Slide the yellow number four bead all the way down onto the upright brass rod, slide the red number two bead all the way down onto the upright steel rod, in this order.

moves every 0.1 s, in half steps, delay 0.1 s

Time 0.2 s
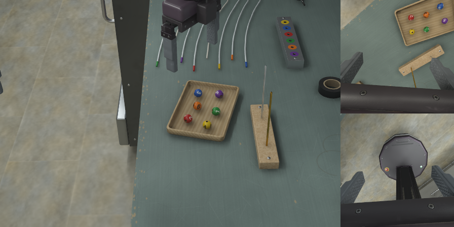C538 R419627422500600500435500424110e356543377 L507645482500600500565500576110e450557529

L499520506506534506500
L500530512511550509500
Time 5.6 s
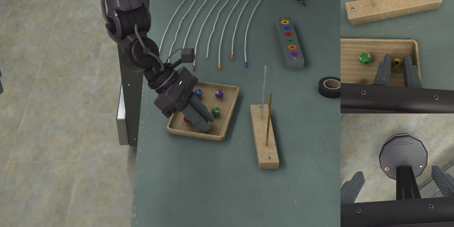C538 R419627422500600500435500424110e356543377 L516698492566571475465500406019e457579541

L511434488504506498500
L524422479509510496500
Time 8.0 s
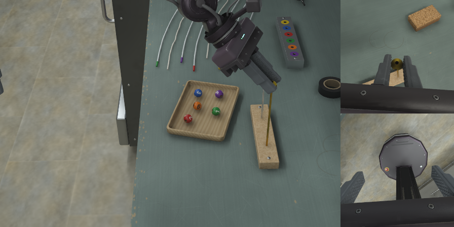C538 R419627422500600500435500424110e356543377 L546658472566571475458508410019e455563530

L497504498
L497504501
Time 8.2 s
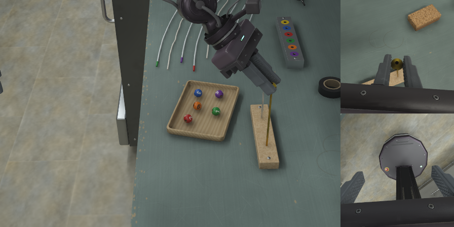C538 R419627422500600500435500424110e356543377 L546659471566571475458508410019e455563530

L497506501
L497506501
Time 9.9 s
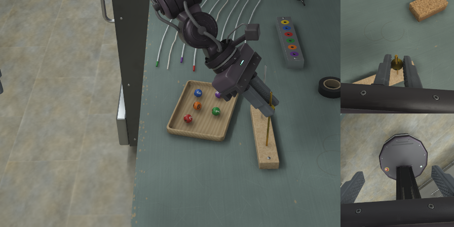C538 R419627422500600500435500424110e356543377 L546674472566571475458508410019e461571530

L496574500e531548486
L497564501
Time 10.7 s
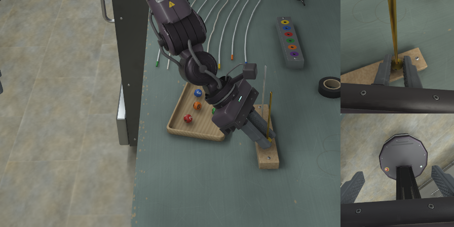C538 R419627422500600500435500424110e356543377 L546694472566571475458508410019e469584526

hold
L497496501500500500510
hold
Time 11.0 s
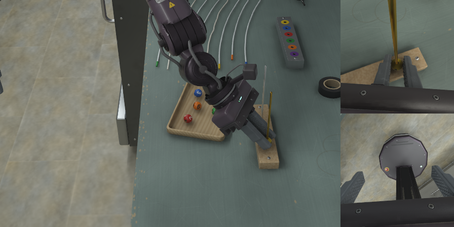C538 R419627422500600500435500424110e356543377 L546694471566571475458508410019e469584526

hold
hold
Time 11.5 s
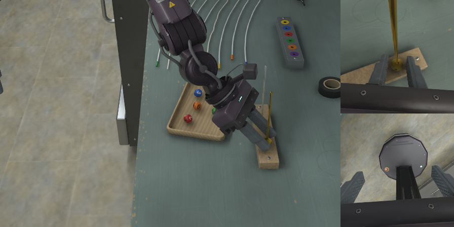C538 R419627422500600500435500424110e356543377 L546694472566571475458508410029e469584526

L469472510502504501500
L456464516507520511500
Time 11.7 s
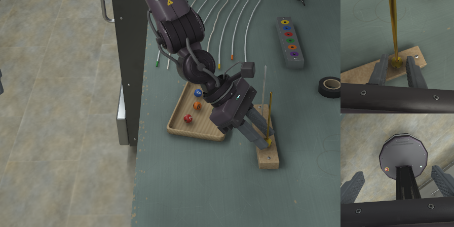C538 R419627422500600500435500424110e356543377 L545693472566571475458508410029e469583527

L446466522513538521500e469438503
L446472527519550527500e474436485
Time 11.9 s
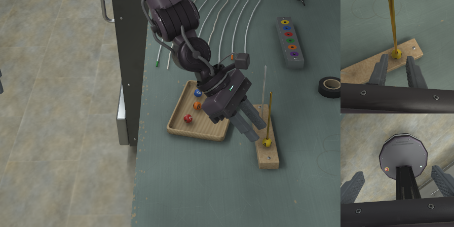C538 R419627422500600500435500424110e356543377 L539688474559575471448508415029e465579530

L447482528525554528500
L451488525528554527500
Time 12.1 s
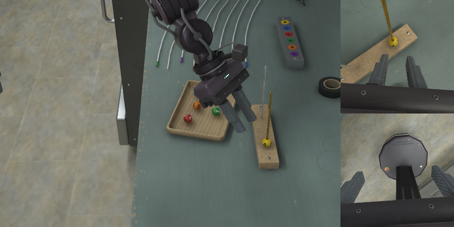C538 R419627422500600500435500424110e356544377 L533686477545583467432509427029e462571528

L454490524531554527500
L453494526533556523500e504478461
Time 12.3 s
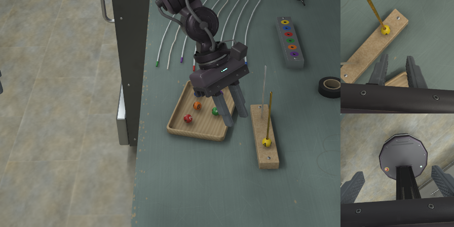C538 R419627422500600500435500424110e356543377 L528685480530590469418508444029e460566525

L455494527533556519500e505490475
L455494527535554515500e505494475
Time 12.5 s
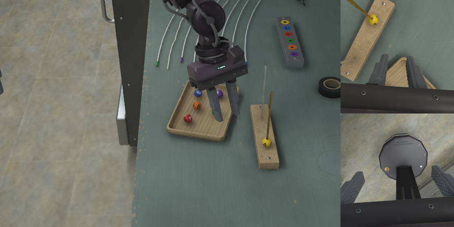C538 R419627422500600500435500424110e356543377 L524684483517596476407507463029e460563521

L455494527538554510500e506494469
L456496525540554507500e507494467
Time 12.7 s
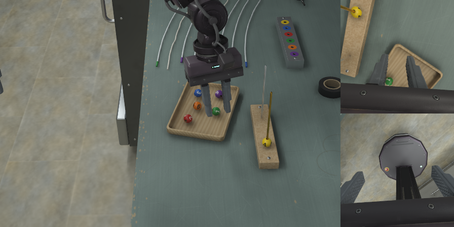C538 R419627422500600500435500424110e356543377 L519684486508599487401506484029e460562518

L455496527541554505500e508494470
L454500529541554500500e507496476
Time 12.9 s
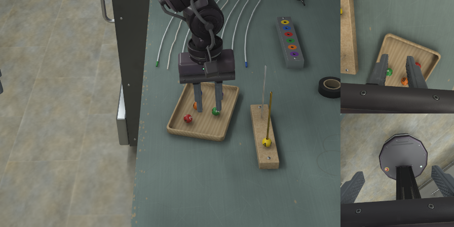C538 R419627422500600500435500424110e356544377 L514684489505600500400505505029e460561515

L453502531540552495500e506500485
L455510530537548491500e509510496
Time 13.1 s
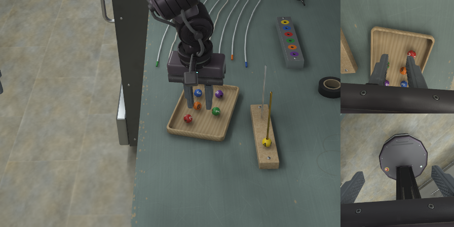C538 R419627422500600500435500424110e356543377 L509684492507599514404503526029e461560513

L464516528531544490500e516522504
L478520518523532492500e520528505
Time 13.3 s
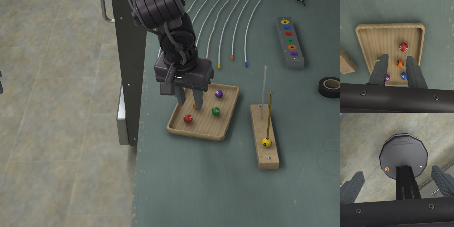C538 R419627422500600500435500424110e356543377 L505685495514596526410501544029e461561513

L492518507513520494500e520528502
L496512502506510497500e513518498
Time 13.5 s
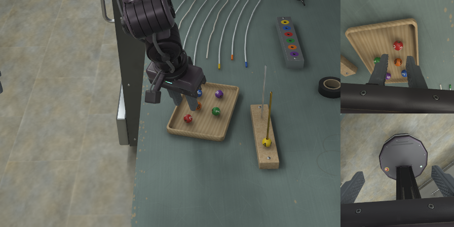C538 R419627422500600500435500424110e356543377 L503688497520593531415500553029e463563514

Le506508497
L498496499
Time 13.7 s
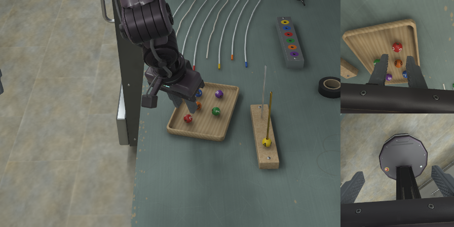C538 R419627422500600500435500424110e356543377 L503689497521592532417500556029e465565514

hold
L497502501
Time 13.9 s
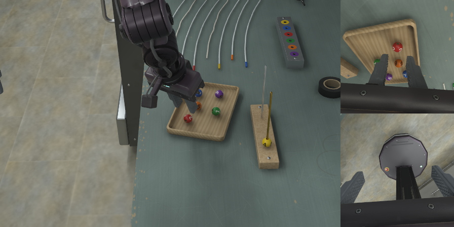C538 R419627422500600500435500424110e356543377 L503689497521592532417500556029e465565515

L501524503e515524497
L502544504e526548508
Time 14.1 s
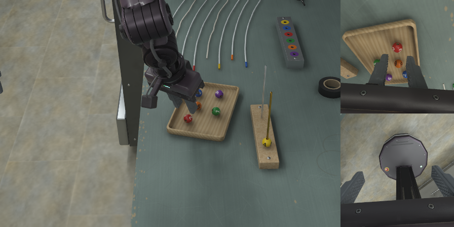C538 R419627422500600500435500424110e356543377 L503690497521592532417500556029e465566514

L501542505e523544508
L500526504
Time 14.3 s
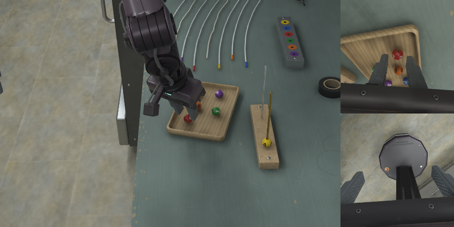C538 R419627422500600500435500424110e356543377 L504694498521592532417500556029e467570515

L497512501
L496506500
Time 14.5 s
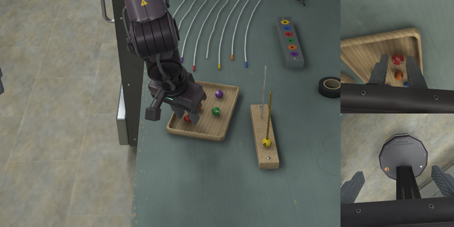C538 R419627422500600500435500424110e356543377 L504698498521592532417500555029e469573516

hold
hold
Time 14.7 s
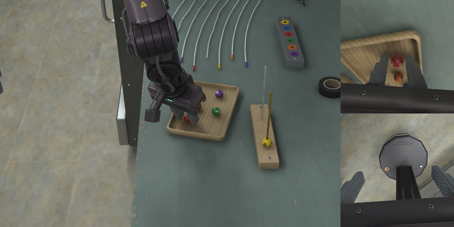C538 R419627422500600500435500424110e356543377 L504699498521592532417500555029e469574515

L499498502500500500471
hold
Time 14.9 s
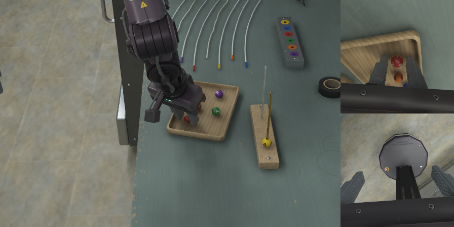C538 R419627422500600500435500424110e356543377 L504699498521592532417500555029e469574515

hold
hold
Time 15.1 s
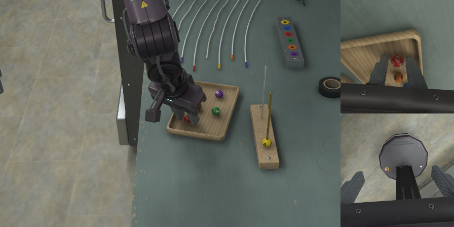C538 R419627422500600500435500424110e356543377 L504699498521593532417500555029e469574515

hold
hold
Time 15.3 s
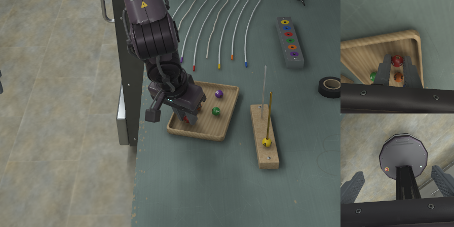C538 R419627422500600500435500424110e356543377 L504699498521593532417500555019e469574515

L498498499
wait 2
L497476501499498502500
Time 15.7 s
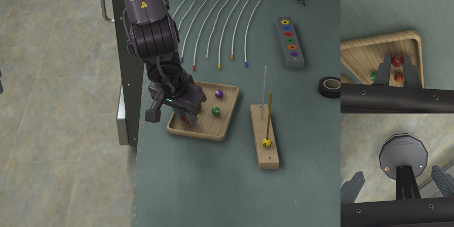C538 R419627422500600500435500424110e356543377 L504699498521592532417500555019e469574515

L503450502494496503500
L518432505477484512500
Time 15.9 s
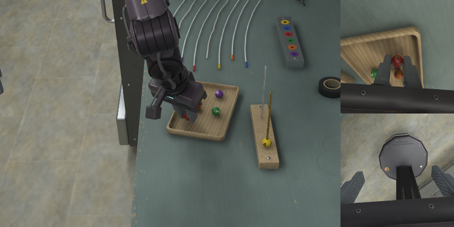C538 R419627422500600500435500424110e356543377 L504697498520593532416500555019e468573516

L532426509460470521500
L542430510451466525500
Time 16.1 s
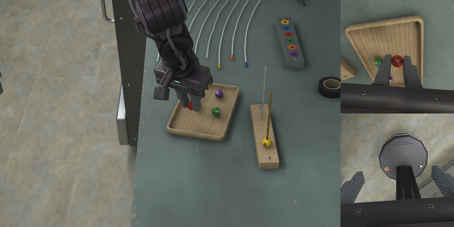C538 R419627421500600500435500424110e356543377 L507688499512597521412501548019e464570523

L544438511448466523500
L545444510446464518500
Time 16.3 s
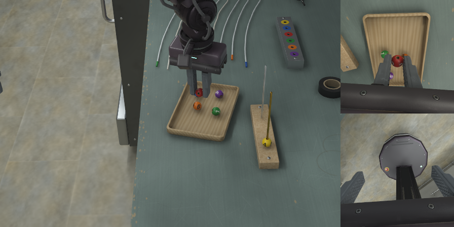C538 R419627422500600500435500424110e356543377 L513680500501600503407500536019e459571533

L546448508446464513500
L546448508444466510500
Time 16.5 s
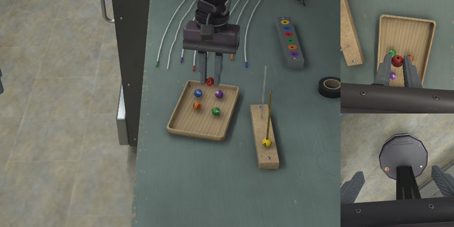C538 R419627422500600500435500424110e356543377 L518674501496598482402500522019e456574540

L545448505444466505500
L547450502443464502500
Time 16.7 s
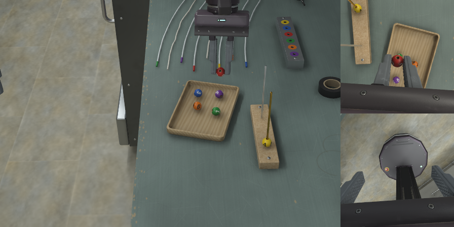C538 R419627422500600500435500424110e356543377 L522670502496594466401500512019e453579545

L550452496444466498500e479550537
L554456487446466494500e475540532
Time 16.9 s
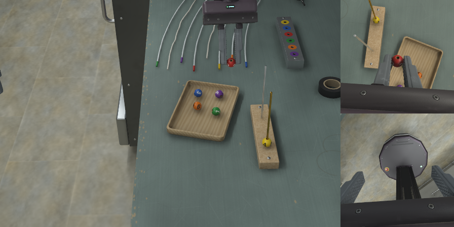C538 R419627422500600500435500424110e356543376 L529664502503581442400500495019e451585550

L554458478449468492500e477538528
L549466470455472490500e483540522
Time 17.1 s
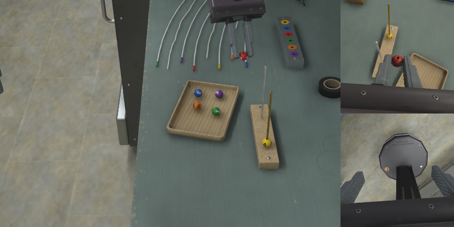C538 R419627422500600500435500424110e356544376 L534660501510572431401500486019e448589554

L544472467465476489500e492540514
L531482474475482491500
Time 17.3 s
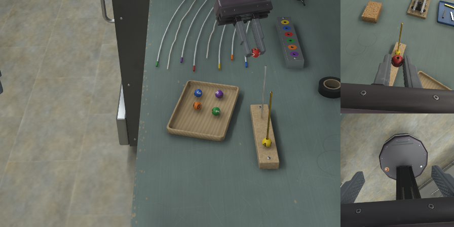C538 R419627422500600500435500424110e356544376 L541656497522556420404499473019e446593556

L519486483483490493500
L508494491
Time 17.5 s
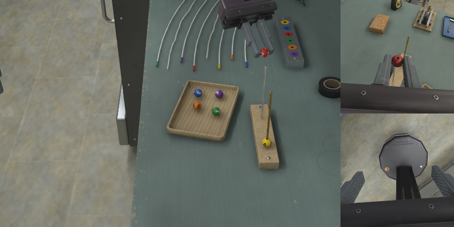C538 R419627422500600500435500424110e356543376 L544655495528548417405500468019e445596557

L500496496498498499500
hold
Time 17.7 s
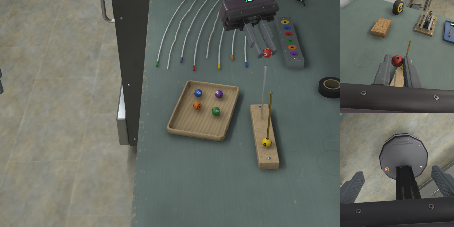C538 R419627422500600500435500424110e356543376 L545654494529546416406500467019e445597557

hold
L496506502
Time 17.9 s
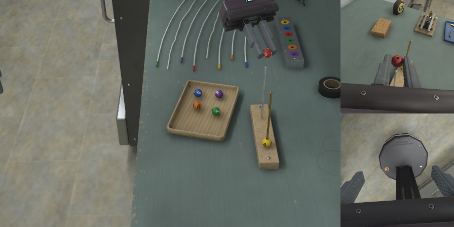C538 R419627422500600500435500424110e356543377 L545654494530546416406500467019e445597557

L496516502
L496518500
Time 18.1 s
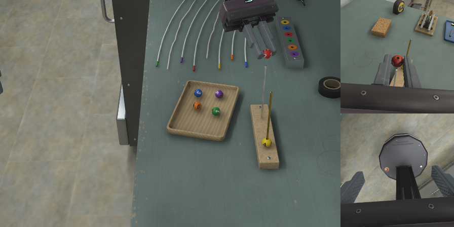C538 R419627422500600500435500424110e356543377 L545655494530546416406500467019e445597557

L496514500
L496510500
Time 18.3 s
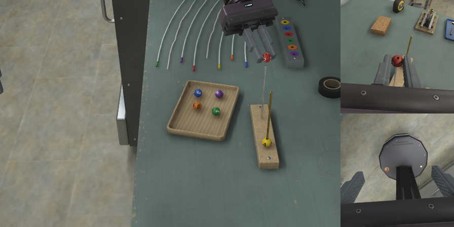C538 R419627422500600500435500424110e356543377 L545657494530546416406500467019e446598557

L498506499
L498504499
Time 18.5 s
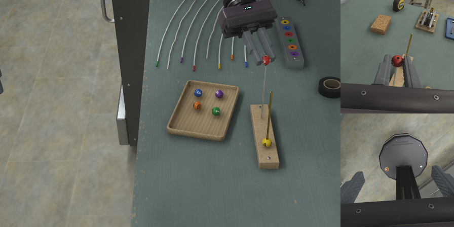C538 R419627422500600500435500424110e356543377 L545659494530546416406500467019e446598557

L497506501
L497506501
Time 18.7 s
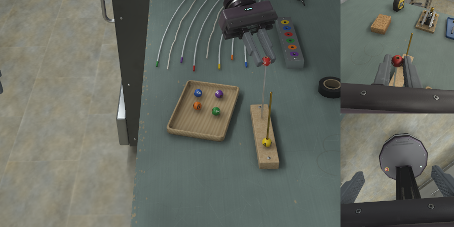C538 R419627422500600500435500424110e356543377 L545659494530546416406500467019e446598557

L496504500
L496502500
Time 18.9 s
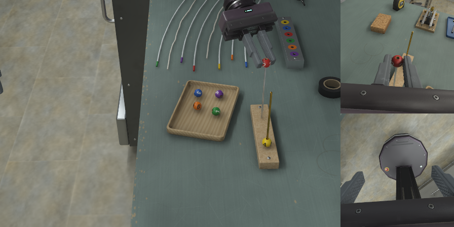C538 R419627422500600500435500424110e356543377 L545660494530546416406500467019e447599557

hold
hold
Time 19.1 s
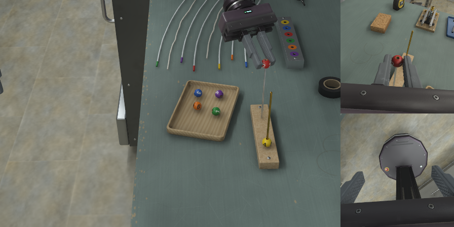C538 R419627422500600500435500424110e356543377 L545661494530546416406500467019e447599557

L497496501
L497500501
L497514501
